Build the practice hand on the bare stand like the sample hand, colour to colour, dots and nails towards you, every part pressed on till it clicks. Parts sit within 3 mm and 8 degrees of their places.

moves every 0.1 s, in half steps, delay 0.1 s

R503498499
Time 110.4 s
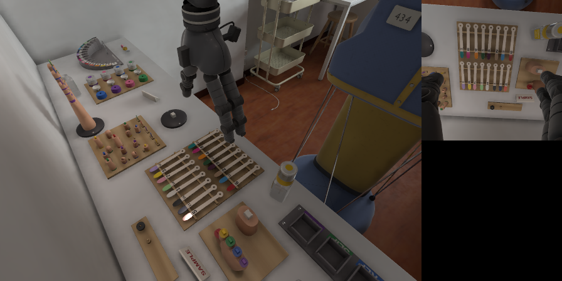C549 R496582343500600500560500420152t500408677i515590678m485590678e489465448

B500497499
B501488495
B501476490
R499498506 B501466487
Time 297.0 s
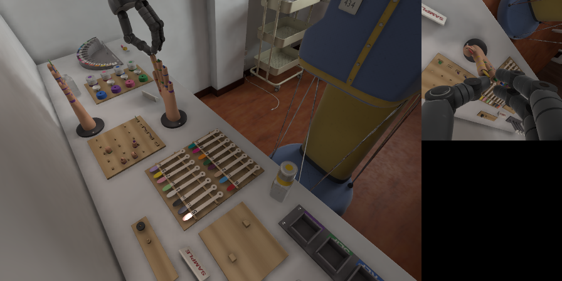C549 R451579415532592477592464485006t500486675i515515678m485514678e475491533

hold
R503498499
R503488499t500492503
R503478499501498503500t500487503i500506500m500506500
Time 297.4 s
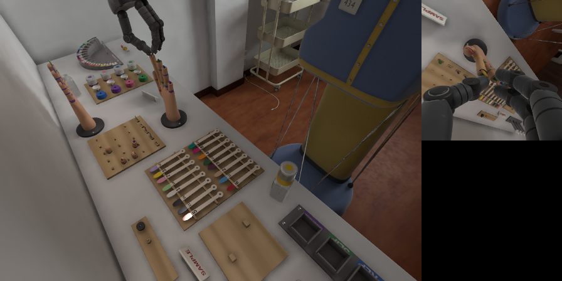C549 R451579415532592477592464485009t500483676i515515678m485514678e476491533

R504476498501490505500t500486500i500514500m500514500
R505480499504480509500t500487499i500518500m500518500
R506486497507474511500t500493498e499462462
R506490497508470514500t500497499e506446457
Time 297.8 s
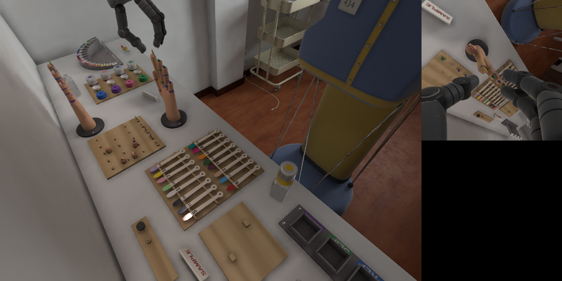C549 R451575415530594482595469494040t500466677i515529678m485529678e476487530

R506494497505468515500e512442463
R505494499504468516500
R505496499504468516500
R507498500503468515500e506476482
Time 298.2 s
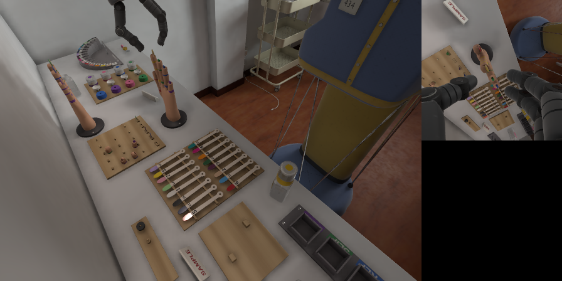C549 R452574415522597492597479516046t500465676i515533678m485533678e478475522

R505498499500468516500
R505498499500470516500
R507500500500470516500
R508500498497468517500
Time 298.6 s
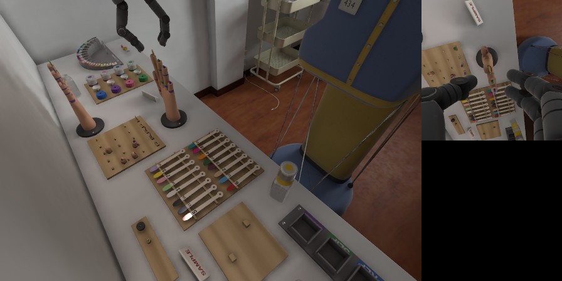C549 R452575415512599496592491538046t500465676i515534678m485533678e480471520

R507502500497468517500e509496512
R506506501496470514500
R505518499497480510500e492522514
R504532498499492506500e482534511
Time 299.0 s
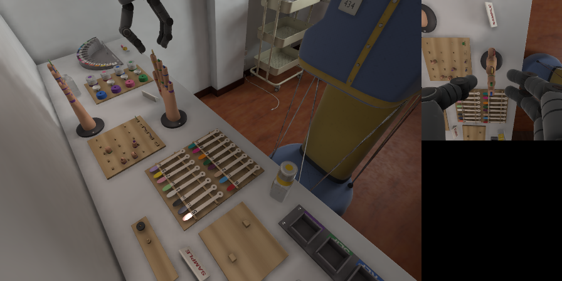C549 R453576415502600495581501558046t500465676i515534678m485533678e481469522

R503556499e479538504
R503574499e478540499
R503580499500500500500e476542498
R503572499e479538500
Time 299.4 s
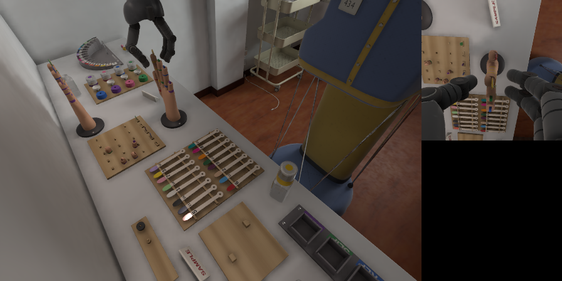C549 R453590415500600495580503560046t500465676i515534678m485533678e477476522

R504556500e484532500
R504534500e489522503
R504516500
hold
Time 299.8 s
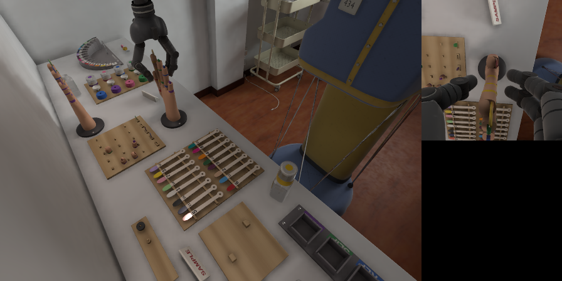C549 R453602415500600495580503560046t500465676i515534678m485533678e474482520

hold
hold
R505508496494500494500
R507518492491500488500e489548526
R506524494489500487500e487562530
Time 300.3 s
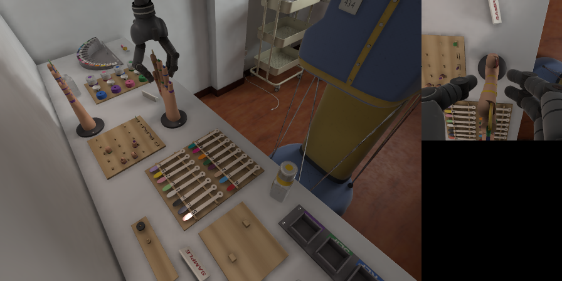C549 R453602415502600494580502560046t500465676i515534678m485533678e473484521

R506522494489500487500e490556529
R506514497
R505508499
R504504498
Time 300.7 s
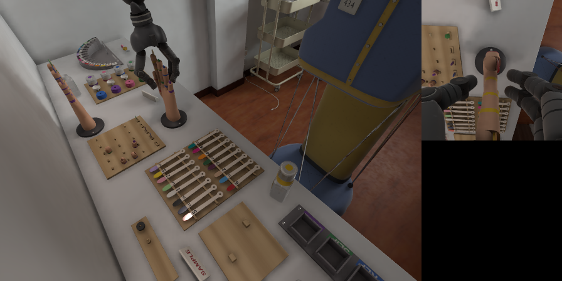C549 R454608414511599487580499560046t500465676i515534678m485533678e471493526

R504506498
R506504497
R508502498
R511502497
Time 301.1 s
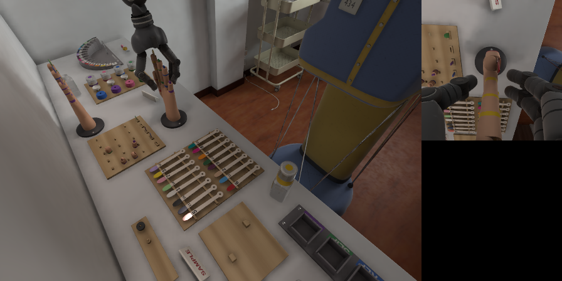C549 R454608413510599487580499560046t500465676i515534678m485533678e471494526

R511502497
hold
hold
hold
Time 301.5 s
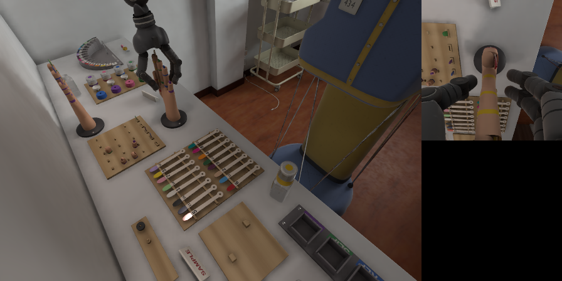C549 R456609413510599487580499560046t500465676i515534678m485533678e471494526

hold
R503496499
R502492501
R500482504502500504500
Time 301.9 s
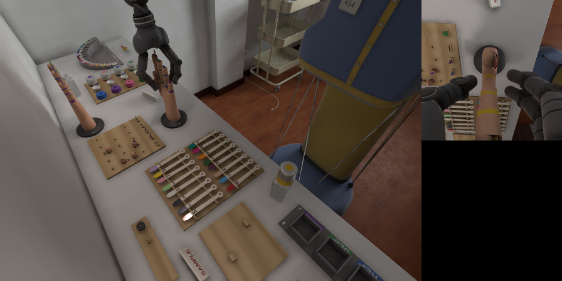C549 R456608413510599487580499560046t500465676i515534678m485533678e471494526

R497474505507500508500
R494468506510500510500
R495470504510500510500
R498482503
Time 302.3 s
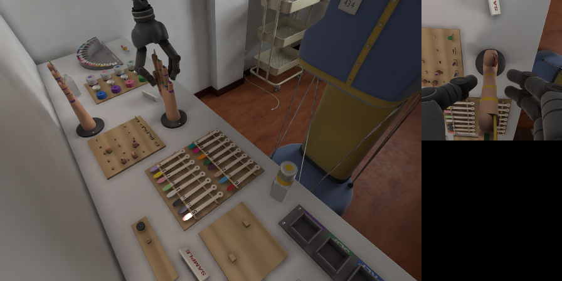C549 R454604414506599491580501560046t500465676i515534678m485533678e472490524

hold
hold
hold
R503508499501500503500
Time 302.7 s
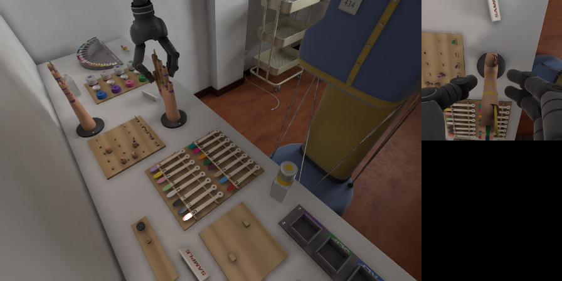C549 R453602415503600493580501560046t500465676i515534678m485533678e472488523

R502518501500500504500
R501524503500500504500e497510501
R501522503500500504500
R502516501
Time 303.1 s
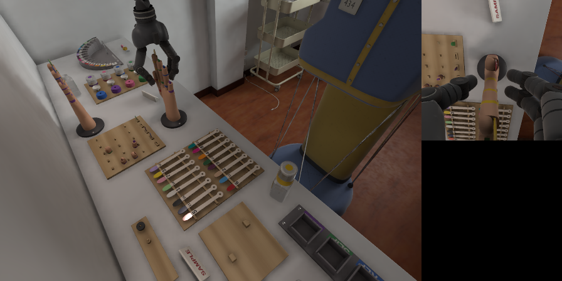C549 R453606415501600494580503560046t500465676i515534678m485533678e471489523

R502510501
R502508501
R502510501
R502512501
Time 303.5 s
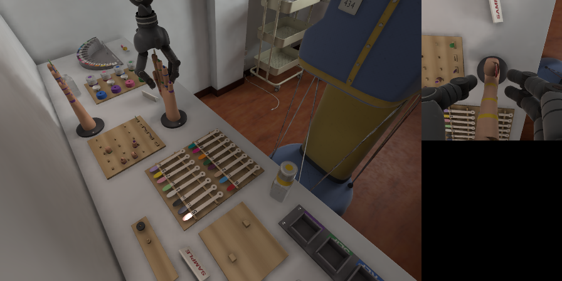C549 R453609416500600493580504560046t500465676i515534678m485533678e471491523

R503514499
hold
R502512497
R503512495
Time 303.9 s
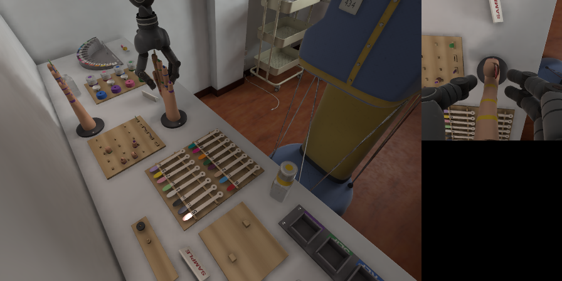C549 R453609416500600493580504560046t500465676i515534678m485533678e471491523

R504510493
R503502495
R503490499
R504480500
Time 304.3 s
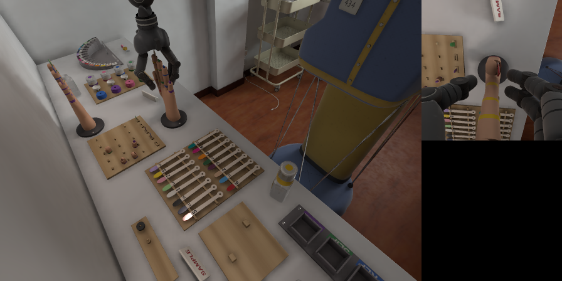C549 R453609415500600493580504560046t500465676i515534678m485533678e470491522

R504470500
R504464500
R503466499e507484500
R503480499
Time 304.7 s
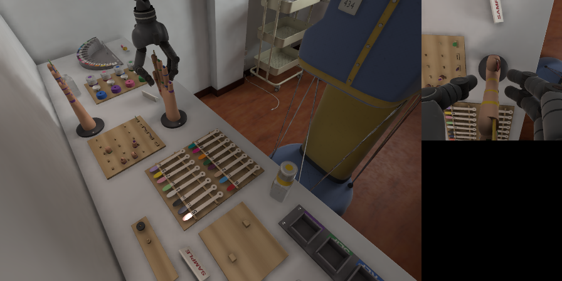C549 R453604415500600493580504560046t500465676i515534678m485533678e472489523

hold
R503498499
hold
R503494499
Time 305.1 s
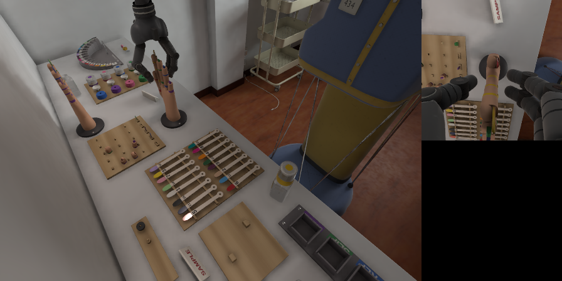C549 R453602415500600493580504560046t500465676i515534678m485533678e472487523

R503482499
R503466499
R503440499
R503418499t500504500i500496500m500496500
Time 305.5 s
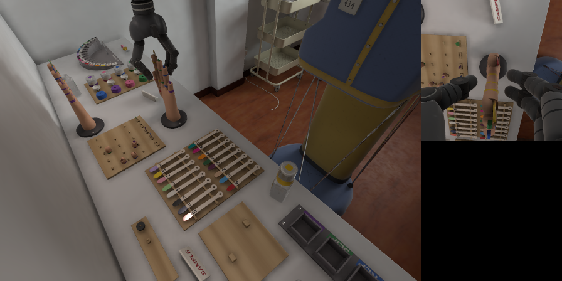C549 R453599415500600493580504560046t500465676i515534678m485533678e473486524

R504402498t500511500i500489500m500489500e521458503
R504394498t500511500i500489500m500489500e525452501
R502398497i500493500m500494500e523456497
R498418492503498499500t500503499m500498499e516462488
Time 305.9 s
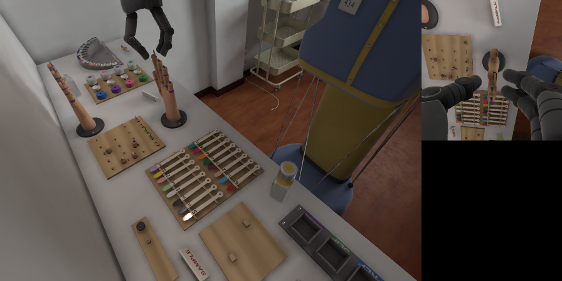C549 R453579415500600493580505560029t500474676i515525678m485525678e478477525

R487462474503486499500t500502500i500498500m500497500e510454459
R478506455503474499500t500502500m500498500e497462438
R474534446504466500500t500506499i500495499m500496499e480486431
R474550446503464502500t500499500i500499500m500501500e465518433
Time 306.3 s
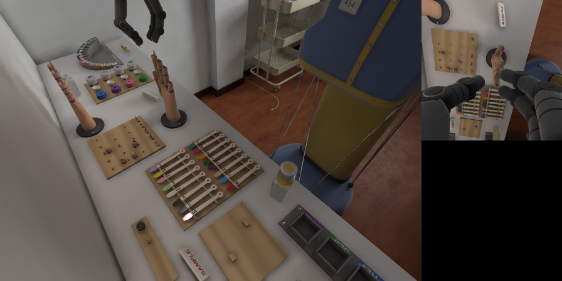C549 R450570409501600495574503568022t500477676i515522678m485521678e480468517

R475558448502464501500t500503499i500497499m500497499
R475562448502464501500t500500501i500499501m500499501
R474564446501464503500t500502500i500499500m500499500
R477568445501464503500t500506498i500495499m500496499
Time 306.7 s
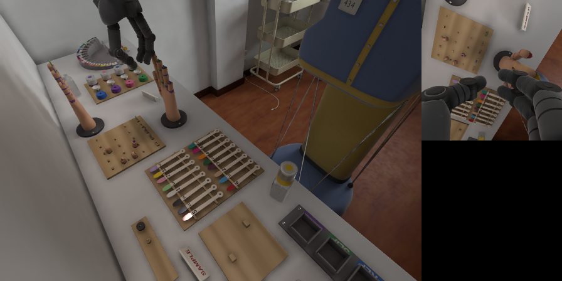C549 R443582398502600498552501585016t500480676i515519677m485519677e474471501

R476572447502464504500t500501500i500499500m500499500
R475576448502464504500t500498501i500501501m500500501e475528423
R476580449501464503500e473542431
R477584452501462503500e463572444
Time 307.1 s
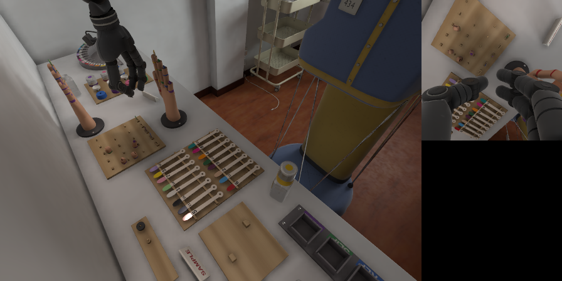C549 R437599386501600501527499596013t500482676i515517678m485518677e468476484

R479590456500464504500i500501500e461584447
R482594459501466505500e471570446
R486590469501468505500e474572457
R491580476501474503500e475578472
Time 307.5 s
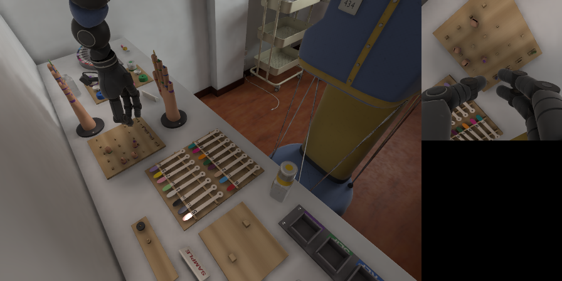C549 R432619376499600503500497600016t500480676i515519678m485519678e461490470

R497558489499482502500
R500538496498490503500
R504516498498496503500
hold
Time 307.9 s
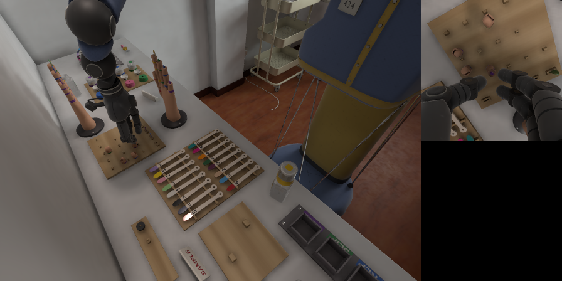C549 R430633373498600503485497599016t500480676i515519678m485519678e458501466

R503496499500500500500
hold
R502498501
R502506501500496500500
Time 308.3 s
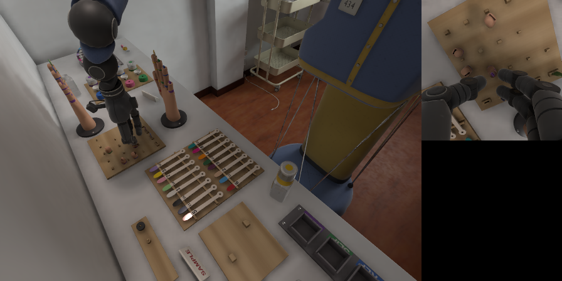C549 R430634373497600503484497599016t500480676i515519678m485519678e458501466

R502516501500494500500
R503524499500496500500
R503526499
R503520499
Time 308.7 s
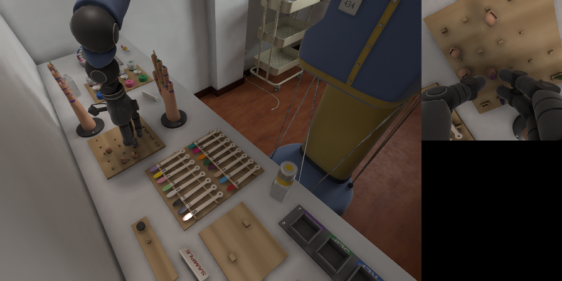C549 R430637373498600503482497598016t500480676i515519678m485519678e457503465

R503510499
R503502499
hold
Rt500503500i500496500m500496500
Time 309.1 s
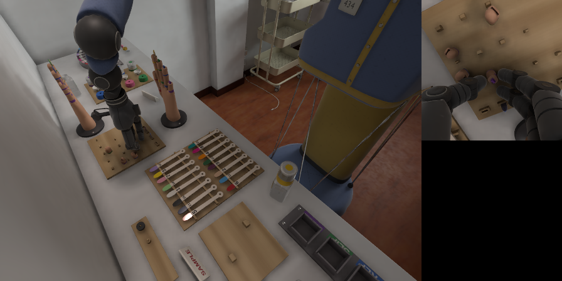C549 R430641373497600503481497598016t500480676i515519678m485519678e457505465

Rt500504500i500495500m500495500
Rt500504500i500495500m500495500
Rt500504500i500494500m500495500
Rt500499500i500499500m500495500
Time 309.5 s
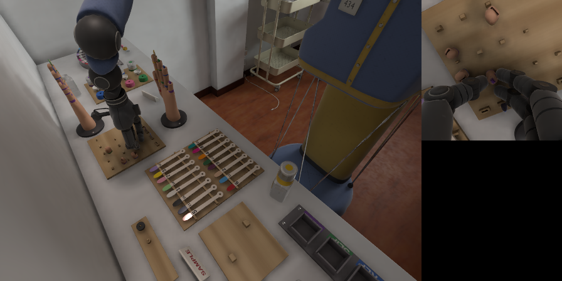C549 R430641373497600503481497598009t500483677i515515679m485514678e457505465

Ri500500499m500495500
Rt500501500i500497499m500498500
Rt500514495i500488496m500492496
Rt500526487i500478491m500483491
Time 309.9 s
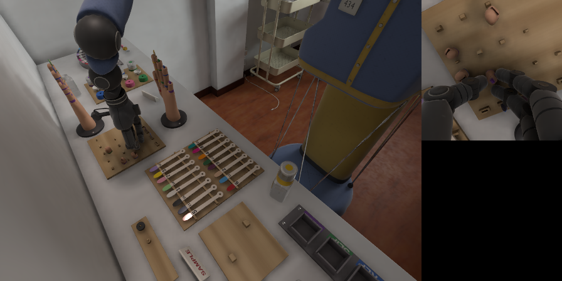C549 R430641373497600503481497598007t500483677i515515678m485509678e457505465

Rt500527486i500477489m500482490
Rt500518491i500479491m500492496
Rt500512495i500482493m500500501
hold
